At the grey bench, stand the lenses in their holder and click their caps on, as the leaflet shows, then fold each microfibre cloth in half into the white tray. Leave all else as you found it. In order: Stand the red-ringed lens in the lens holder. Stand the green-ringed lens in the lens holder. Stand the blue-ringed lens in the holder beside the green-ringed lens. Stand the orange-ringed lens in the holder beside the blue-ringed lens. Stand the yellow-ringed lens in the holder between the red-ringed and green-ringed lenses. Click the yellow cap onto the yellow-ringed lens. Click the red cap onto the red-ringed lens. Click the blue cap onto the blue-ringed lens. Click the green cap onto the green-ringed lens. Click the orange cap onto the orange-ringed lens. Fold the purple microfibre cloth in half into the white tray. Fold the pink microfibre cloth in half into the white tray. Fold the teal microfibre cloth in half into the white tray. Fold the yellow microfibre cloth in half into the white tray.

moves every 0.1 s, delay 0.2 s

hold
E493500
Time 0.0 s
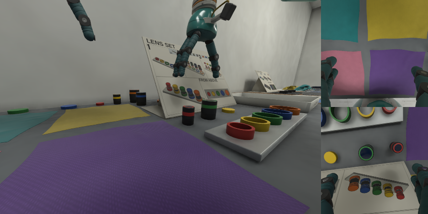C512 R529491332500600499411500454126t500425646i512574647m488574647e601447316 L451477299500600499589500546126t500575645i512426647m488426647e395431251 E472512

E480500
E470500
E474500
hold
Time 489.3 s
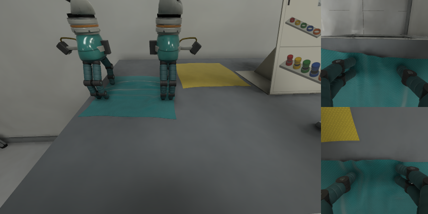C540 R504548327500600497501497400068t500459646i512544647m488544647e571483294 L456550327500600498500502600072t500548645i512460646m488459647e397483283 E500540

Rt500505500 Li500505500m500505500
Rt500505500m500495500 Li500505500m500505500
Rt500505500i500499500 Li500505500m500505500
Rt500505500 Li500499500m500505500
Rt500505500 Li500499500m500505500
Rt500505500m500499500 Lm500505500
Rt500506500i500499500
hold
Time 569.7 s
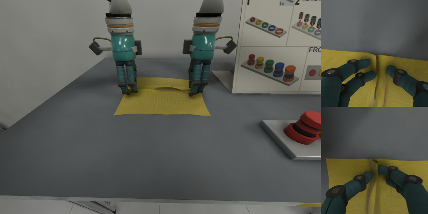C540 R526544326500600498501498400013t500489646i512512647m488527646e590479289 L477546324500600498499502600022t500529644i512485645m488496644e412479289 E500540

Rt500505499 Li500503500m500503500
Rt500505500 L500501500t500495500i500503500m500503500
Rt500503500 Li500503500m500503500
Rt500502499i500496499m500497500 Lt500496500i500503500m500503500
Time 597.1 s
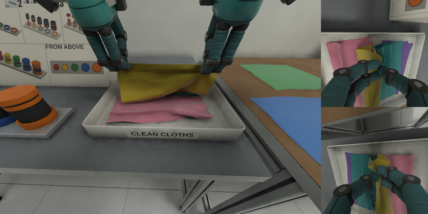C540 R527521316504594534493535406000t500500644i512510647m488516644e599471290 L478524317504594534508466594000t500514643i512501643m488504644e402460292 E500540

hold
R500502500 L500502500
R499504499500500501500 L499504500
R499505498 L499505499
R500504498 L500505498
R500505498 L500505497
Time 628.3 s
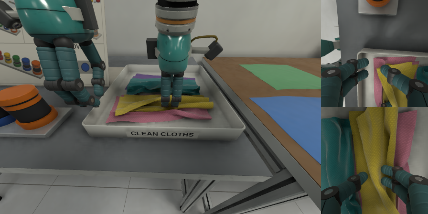C540 R506541313501598518497518402022t500479645i512519646m488519646e580482296 L468531298499600491504509600020t500519645i512482647m488482647e395463289 E500540

R500501500498500500500
R500501500498500500500
R500500501498500500500
R500501501498500500500
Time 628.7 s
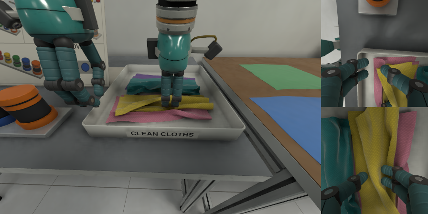C540 R506541313501599514497514401022t500479645i512519646m488519646e580482296 L468531298499600491504509600020t500519645i512482647m488482647e395463289 E500540

R500501501498500500500
R500501500498500500500
R500500500498500500500
R500501501498500500500
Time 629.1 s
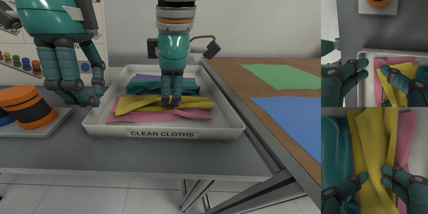C540 R506542313501599511497511401022t500479645i512519646m488519646e580482296 L468531298499600491504509600020t500519645i512482647m488482647e395463289 E500540

R500501501498500500500
R500501500498500500500
R500501500498500500500
R501501500498500500500
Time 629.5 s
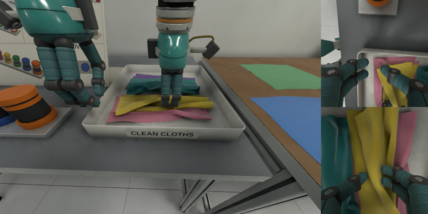C540 R506542314501600508497508400022t500479645i512519646m488519646e579482296 L468531298499600491504509600020t500519645i512482647m488482647e395463289 E500540

R501501501498500500500
R500501501498500500500
R499501500498500500500
R500500500498500500500
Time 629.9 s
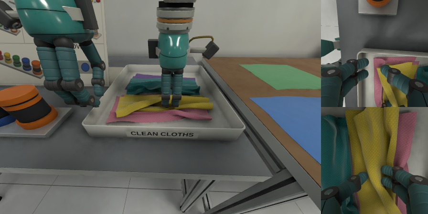C540 R506542314501600505497505400022t500479645i512519646m488519646e579482296 L468531298499600491504509600020t500519645i512482647m488482647e395463289 E500540

R500500501498500500500
R500501501498500500500
R500501500498500500500
R500501500498500500500
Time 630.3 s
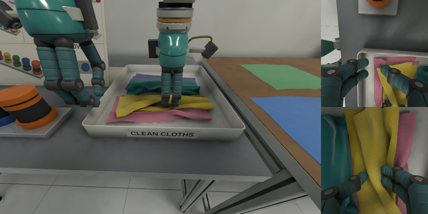C540 R506542314500600502497502400022t500479645i512519646m488519646e579483296 L468531298499600491504509600020t500519645i512482647m488482647e395463289 E500540

R500501501498500500500
R500501501498500500500
R500501500498500500500
R500501500498500500500
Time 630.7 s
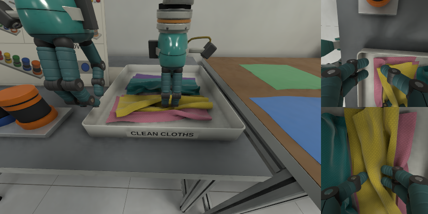C540 R506543314500600499497499400022t500479645i512519646m488519646e578483296 L468531298499600491504509600020t500519645i512482647m488482647e395463289 E500540

R500501501498500500500
R500501501498500500500
R500501500498500501500
R500500500498500501500
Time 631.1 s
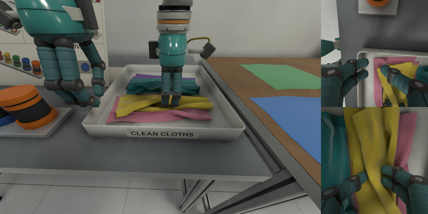C540 R506543314500600495497495400022t500479645i512519646m488519646e578483296 L468531298499600491504509600020t500519645i512482647m488482647e395463289 E500540

R501500501498501500500
R500501501498501499500
R500501501498500500500
R500501500498500500500
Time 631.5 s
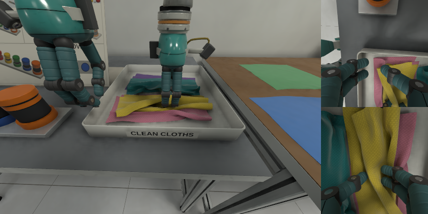C540 R506544314500600492496492400022t500479645i512519646m488519646e577484296 L468531298499600491504509600020t500519645i512482647m488482647e395463289 E500540

R500501500499500500500
hold
hold
hold
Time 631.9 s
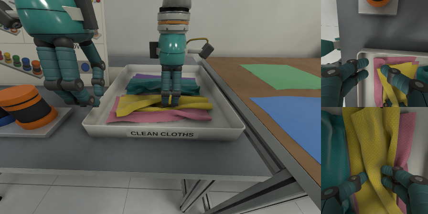C540 R506544314500599490496490401022t500480645i512519646m488519646e577484296 L468531298499600491504509600020t500519645i512482647m488482647e395463289 E500540

Ri500508501m500508501
Ri500511502m500511502
Ri500511502m500511502
Ri500511501m500510501
Ri500510500m500509500
Ri500509501m500508500
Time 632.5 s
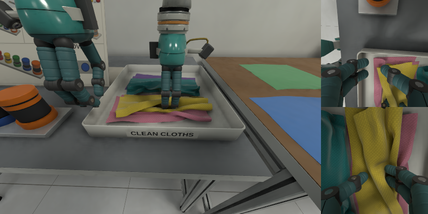C540 R506544314500599490496490401031t500480645i512528648m488529648e577484296 L468531298499600491504509600020t500519645i512482647m488482647e395463289 E500540

Ri500509500m500508500
Ri500509500m500508500
Ri500508499m500508499
Ri500508499m500507499
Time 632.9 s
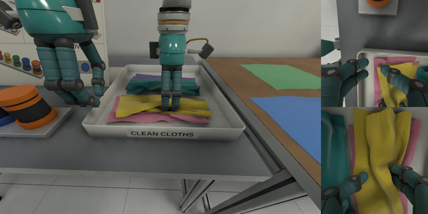C540 R506544314500599490496490401040t500480645i512538648m488538648e577484296 L468531298499600491504509600020t500519645i512482647m488482647e395463289 E500540

Ri500508499m500507499
hold
Rm500504499
hold
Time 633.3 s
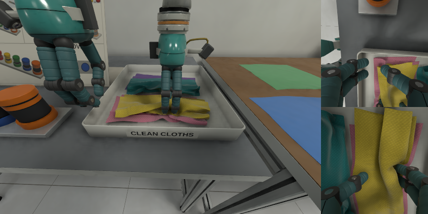C540 R506544314500599490496490401049t500480645i512547647m488546647e577484296 L468531298499600491504509600020t500519645i512482647m488482647e395463289 E500540

hold
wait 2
R501496499
R501492498
R502489498
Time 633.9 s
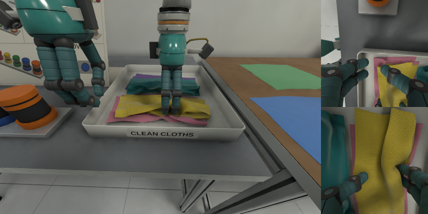C540 R506544314500599490496490401051t500480645i512548647m488549647e577484296 L468531298499600491504509600020t500519645i512482647m488482647e395463289 E500540

R503489497
R503488497
R503488497
R503489497
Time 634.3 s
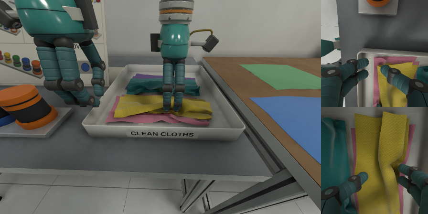C540 R507539313500599490496490401052t500480645i512549647m488549647e579481297 L468531298499600491504509600020t500519645i512482647m488482647e395463289 E500540

R504490498
R502494499
hold
hold
